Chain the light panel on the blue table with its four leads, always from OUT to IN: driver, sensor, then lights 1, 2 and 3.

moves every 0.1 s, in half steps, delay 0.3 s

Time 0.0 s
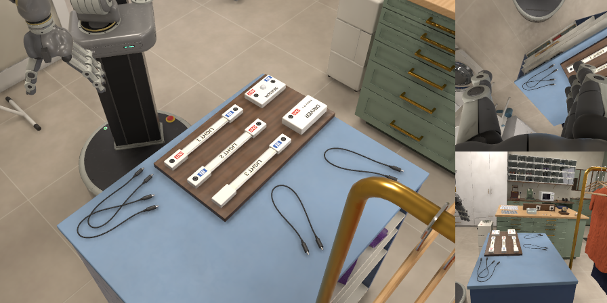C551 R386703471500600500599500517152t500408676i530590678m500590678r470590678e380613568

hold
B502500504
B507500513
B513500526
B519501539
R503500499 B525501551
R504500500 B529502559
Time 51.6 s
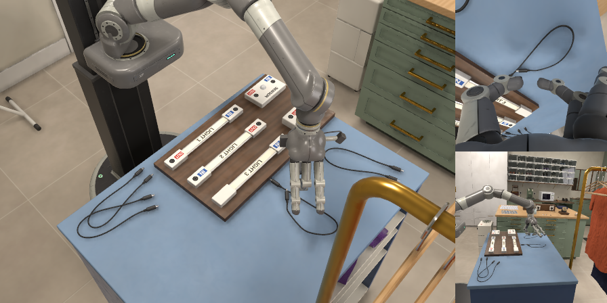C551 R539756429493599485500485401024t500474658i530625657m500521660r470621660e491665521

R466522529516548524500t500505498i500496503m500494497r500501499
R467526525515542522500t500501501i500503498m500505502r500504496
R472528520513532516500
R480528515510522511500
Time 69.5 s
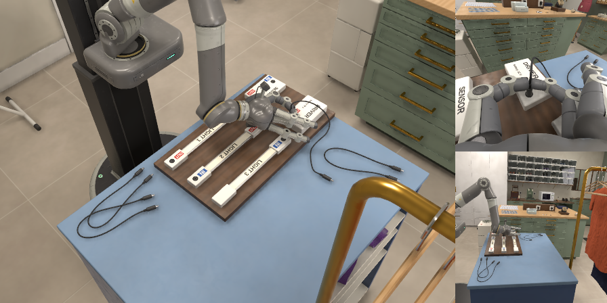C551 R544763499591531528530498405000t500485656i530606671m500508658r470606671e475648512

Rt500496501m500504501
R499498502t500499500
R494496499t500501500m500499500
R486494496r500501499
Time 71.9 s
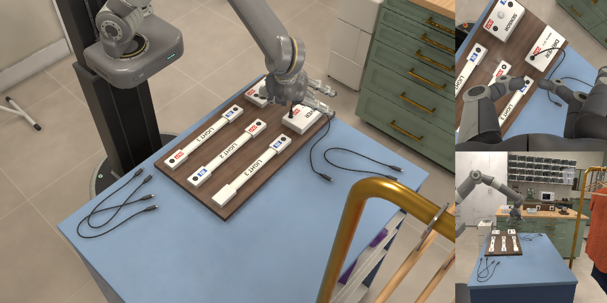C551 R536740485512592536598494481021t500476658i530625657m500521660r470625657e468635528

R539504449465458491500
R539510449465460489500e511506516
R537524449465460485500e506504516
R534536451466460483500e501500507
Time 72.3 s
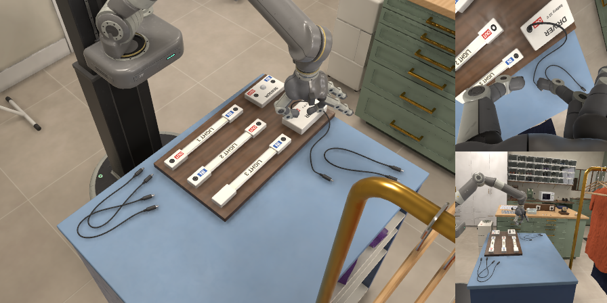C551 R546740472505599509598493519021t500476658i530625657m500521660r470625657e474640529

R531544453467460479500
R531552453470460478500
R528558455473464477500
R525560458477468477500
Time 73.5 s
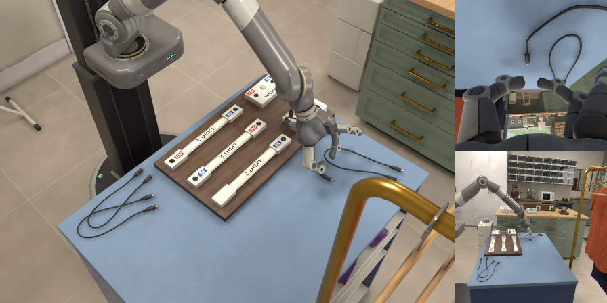C551 R563764448541588476564491577021t500476658i530625657m500521660r470625657e474645516

hold
hold
R497510501
R495526502502498501500
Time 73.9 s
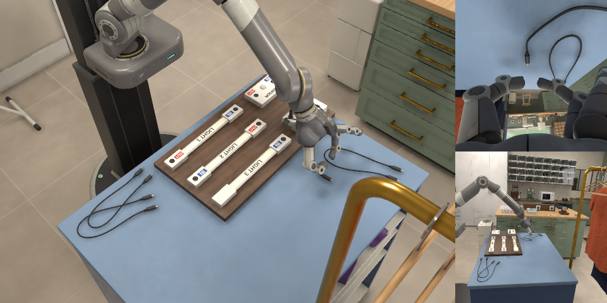C551 R563764448541588476563491577021t500476658i530625657m500521660r470625657e474645516

R490546502502496501500
R490558502502496501500
R493554501
R498544499500498500500
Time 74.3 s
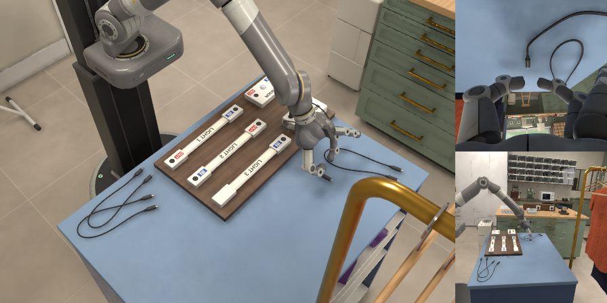C551 R563768448541588477562491578021t500476658i530625657m500521660r470625657e474646514

R500530500
R501518498
R500508500
hold
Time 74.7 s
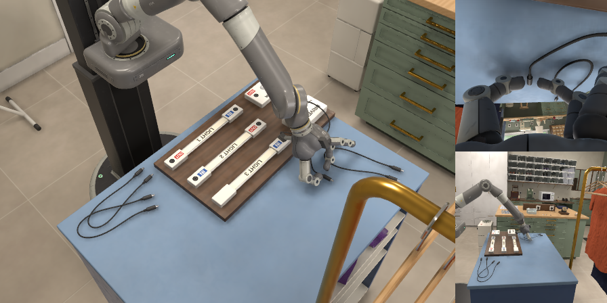C551 R562779448541588478561491579021t500476658i530625657m500521660r470625657e475651509

R502504501502500501500t500503501m500496500
Rt500504501m500495500
R501504503m500495500
Rt500503501m500495500
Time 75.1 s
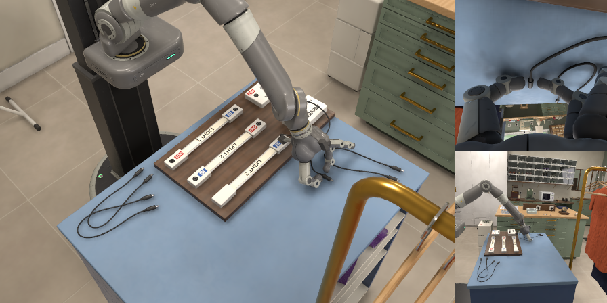C551 R562780448541588478561491579021t500477657i530625657m500521660r470625657e476652508

Rt500503501m500495500
Rt500503500m500495500
Rt500504500m500495500
Rt500504500m500495500
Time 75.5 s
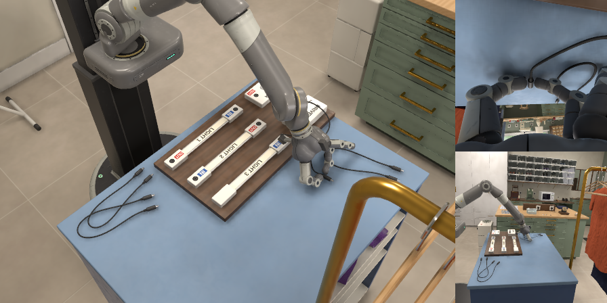C551 R562780448541589478561491579012t500481657i530625657m500516660r470625657e476652508

Rt500499501m500499500
Rt500506496i500497503m500488492r500497503
Rt500513491i500493506m500477483r500493506
Rt500520486m500469475r500493506
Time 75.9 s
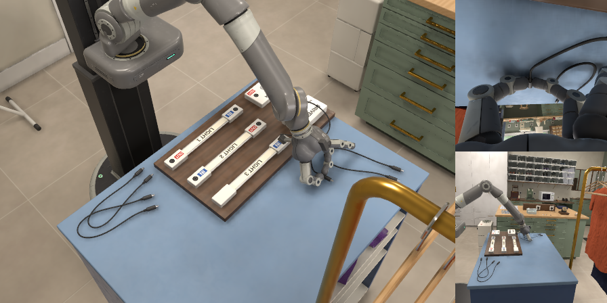C551 R562780448541589478561491579005t500483658i530625657m500511661r470625657e476652508

Ri500492506m500468475r500492506
Rt500521486i500492506r500492506
R500506500i500492506r500492506
Ri500492506m500467474r500492505
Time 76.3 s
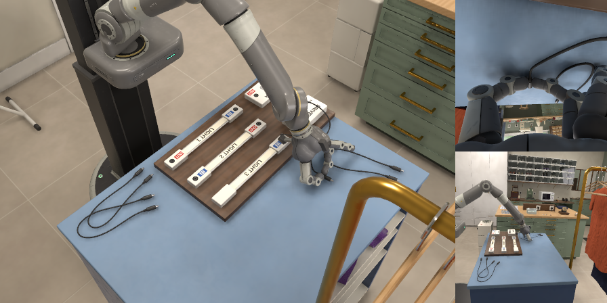C551 R562780448541589479561491579004t500483657i530620661m500511660r470619662e476652508

Rr500492505
Ri500492506r500492505
Rr500492505
Rt500522486r500493504
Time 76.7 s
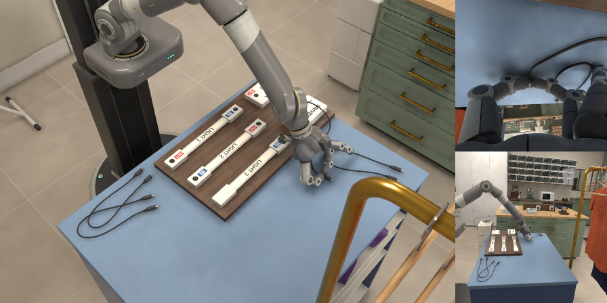C551 R562780448542589479561490579004t500484658i530617663m500511661r470609669e476652507

R500508500
hold
hold
Ri500492506r500498501
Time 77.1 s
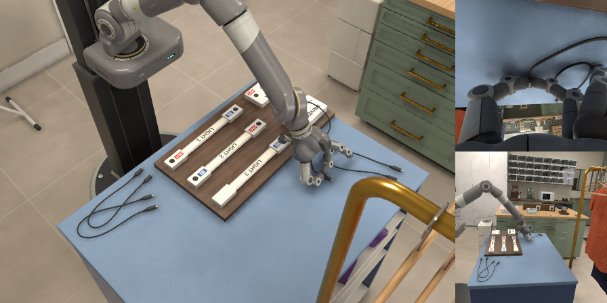C551 R562780448542589480560490579004t500484658i530617664m500511661r470601674e476652507

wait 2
R500502500
R500492500
R497470503499502506500e510486537
R496444509503502512500
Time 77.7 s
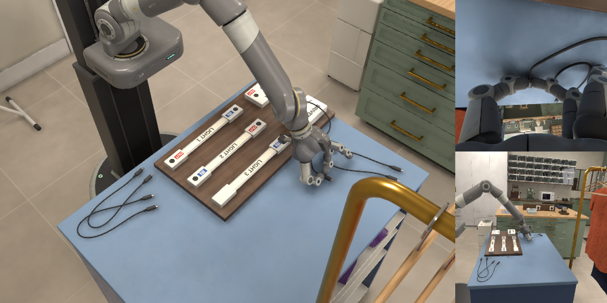C551 R562780448542589480560489579004t500484658i530616665m500511661r470597676e475652507

R498416519510502517500t500520486i500497502m500468476r500499500
R496398524516504524500t500522484m500466473
R494394530520506528500r500499500e497484523
R494398534522506529500r500498500e490492493
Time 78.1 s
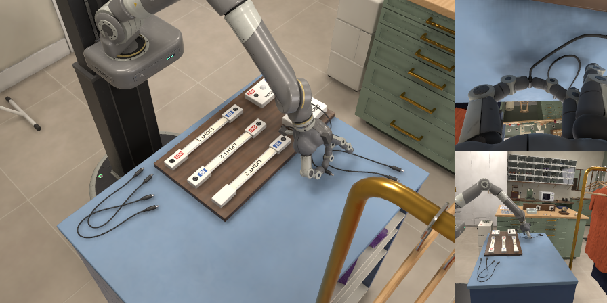C551 R561774449538591481561491578003t500484659i530609669m500511661r470597676e476649512

R488410538524506530500e492502479
R483424549525506533500e503514482
R480442567527506533500e512522483
R475464589531508535500e520526489
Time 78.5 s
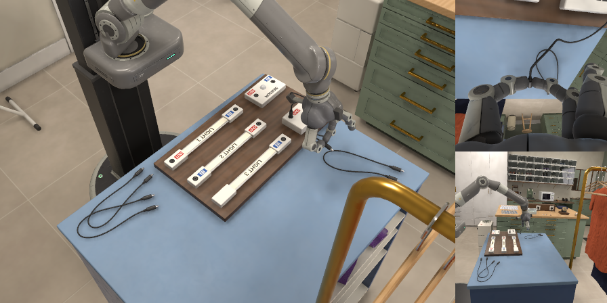C551 R560752456520598493565492575003t500484659i530608670m500511661r470595676e475645517

R469482602534508538500
R467494612536508537500
R466502618538508538500
R463502617539510536500
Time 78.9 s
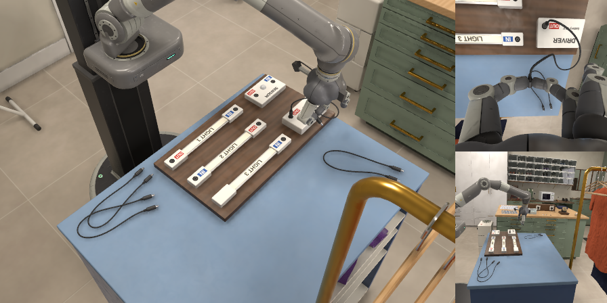C551 R553739474493599515571495570003t500484659i530608670m500511661r470594676e476648515

R463502617537510536500
R462502619540508534500
R463508617540510534500
R464518613539510532500
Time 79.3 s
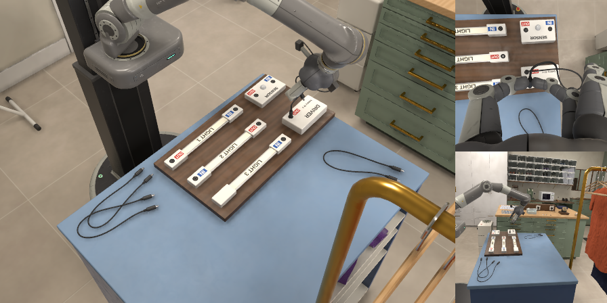C551 R545739500470586541577497564003t500484659i530608670m500511661r470594676e481653516

R465532607536508528500e519524506
R469550598531508524500e525530508
R474560580526508520500e524536506
R479560559520506513500
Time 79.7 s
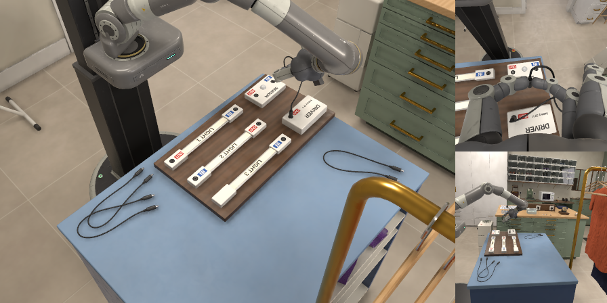C551 R536741525455562564582499558003t500484659i530608670m500511661r470594676e484657516

R486548538512504507500
R493530521505502504500
R497518507502500501500t500522485i500499501m500467474
Rt500518488i500497502m500471479r500497502
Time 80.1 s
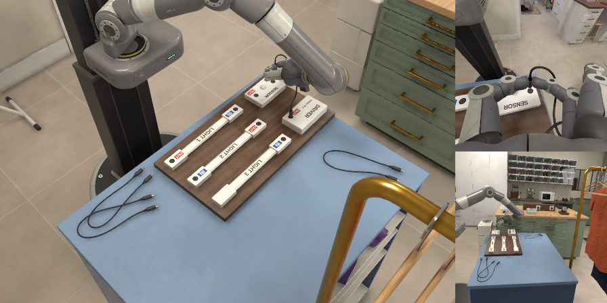C551 R531752540452545575584500554003t500484659i530608671m500511661r470594676e489664518

R500500500t500515490i500496502m500475484r500494503
Rt500512492m500480488
Ri500501499m500481488r500499500
Rt500512493i500506496r500503499
